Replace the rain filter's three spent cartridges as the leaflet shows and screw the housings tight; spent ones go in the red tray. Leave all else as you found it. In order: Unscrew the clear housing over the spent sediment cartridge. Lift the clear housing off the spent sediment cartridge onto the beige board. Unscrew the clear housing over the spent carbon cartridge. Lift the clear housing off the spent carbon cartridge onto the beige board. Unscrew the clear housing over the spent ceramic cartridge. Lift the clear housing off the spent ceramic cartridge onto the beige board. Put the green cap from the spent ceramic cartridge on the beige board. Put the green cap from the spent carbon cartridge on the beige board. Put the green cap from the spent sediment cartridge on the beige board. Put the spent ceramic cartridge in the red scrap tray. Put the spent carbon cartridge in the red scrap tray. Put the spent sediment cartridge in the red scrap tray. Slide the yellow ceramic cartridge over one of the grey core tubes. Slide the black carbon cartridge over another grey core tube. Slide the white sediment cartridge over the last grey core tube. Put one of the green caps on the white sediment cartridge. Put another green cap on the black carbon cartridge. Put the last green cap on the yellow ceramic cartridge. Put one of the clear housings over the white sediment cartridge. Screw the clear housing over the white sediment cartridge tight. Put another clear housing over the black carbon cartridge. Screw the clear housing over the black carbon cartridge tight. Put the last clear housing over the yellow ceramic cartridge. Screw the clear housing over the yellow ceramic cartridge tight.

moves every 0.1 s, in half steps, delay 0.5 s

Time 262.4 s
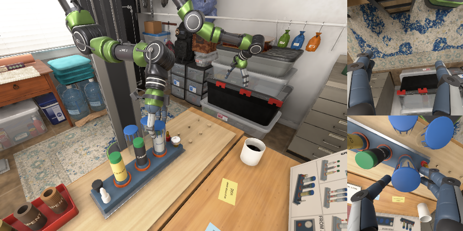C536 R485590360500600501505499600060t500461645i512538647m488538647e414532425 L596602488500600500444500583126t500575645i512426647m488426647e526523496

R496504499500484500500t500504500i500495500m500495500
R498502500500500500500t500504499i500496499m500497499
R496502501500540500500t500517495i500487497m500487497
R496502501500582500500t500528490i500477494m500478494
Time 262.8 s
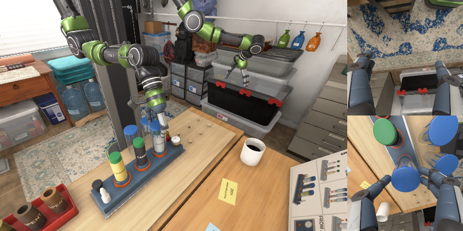C536 R486590360500600500445500584057t500463646i512537647m488537647e407536427 L596602488500600500444500583126t500575645i512426647m488426647e526523496

R496502499500612500500t500530489i500476494m500476494
R496500501500622500500
R494500501500624500500t500526491i500478494m500478494
R496500501498624500500t500525492i500479495m500479495
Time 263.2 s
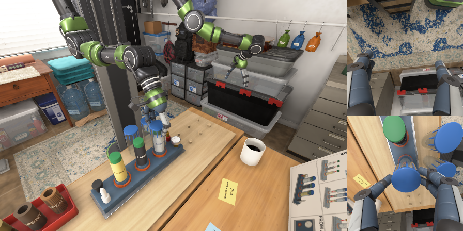C536 R485590360500600500442500581049t500467645i512533647m488533646e406536427 L596602488500600500444500583126t500575645i512426647m488426647e526523496

R496500501498624500500t500524492i500480495
R496500502500622502500t500523493m500480495
R496500502500622502500m500481496
R496498502500616502500t500517495i500485497m500485497
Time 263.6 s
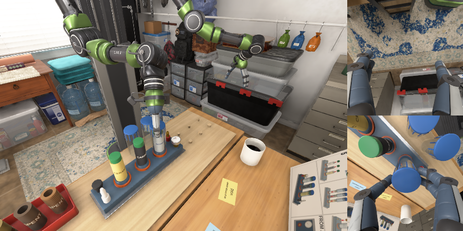C536 R485590359501600501510499599047t500469644i512533646m488533646e414532425 L596602488500600500444500583126t500575645i512426647m488426647e526523496

R496498502500578502500t500506499i500495499m500495499
Rt500499500i500501500m500501500
R496500501t500498500i500502500m500502500
R496500501500492500500t500498500i500503500m500503500
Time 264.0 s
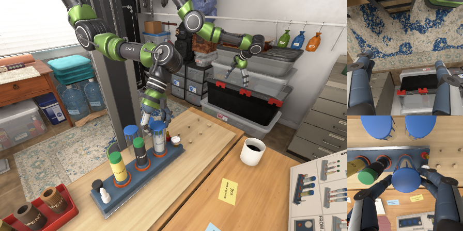C536 R485590359501600500570499571047t500469644i512533646m488533646e423526420 L596602488500600500444500583126t500575645i512426647m488426647e526523496

R498502500500456498500t500497500i500504500m500504500
R498502500500416498500i500504500
R498502500500390500500i500502500m500502500
R498500498498382500500t500498500
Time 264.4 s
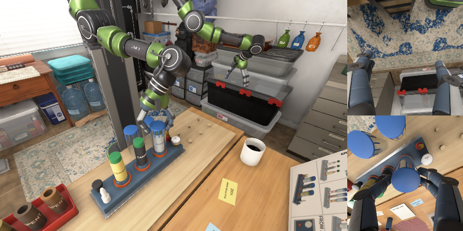C536 R485590360500600500594500535051t500467645i512534646m488534646e430518414 L596602488500600500444500583126t500575645i512426647m488426647e526523496

R498502498498382500500t500498500
R498502500498382500500t500498500
R498502500498382500500
R498500500500380498500t500498500
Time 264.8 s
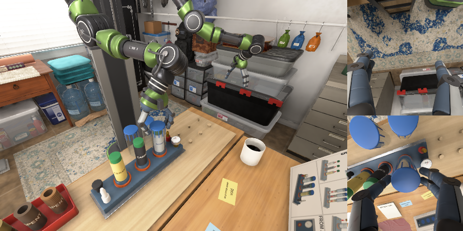C536 R485590360501600500578499563057t500464645i512538646m488538646e427522416 L596602488500600500444500583126t500575645i512426647m488426647e526523496

R498500500500380498500t500499500
R498500500498388498500t500504501i500496501m500496501
R498500498498422498500t500505501i500495501m500495501
R498500498498460498500i500495500
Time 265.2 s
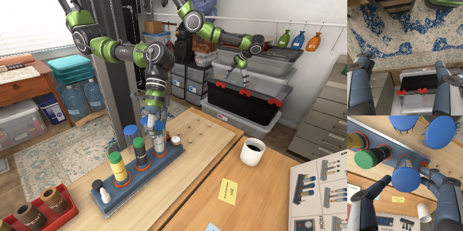C536 R485590360500600500504500600059t500462645i512538646m488538646e414533425 L596602488500600500444500583126t500575645i512426647m488426647e526523496

R496502501500486500500t500505500i500495500m500495500
R496502501500502500500t500508498i500493498m500493498
R496502499500540500500t500520494i500484496m500484496
R496502499500582500500t500530489i500476493m500476493
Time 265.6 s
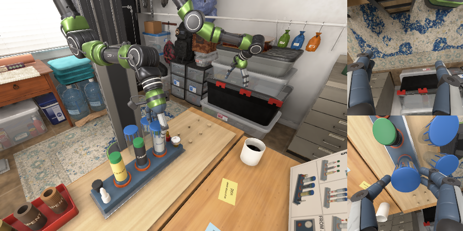C536 R486590360500600500445500583057t500463645i512537647m488537647e407536427 L596602488500600500444500583126t500575645i512426647m488426647e526523496

R496500499500610500500t500527490i500478494m500478494
R496500501500620500500t500526491i500478494
R494500501498624500500t500524493i500479495m500479495
R494500501498624500500t500523493
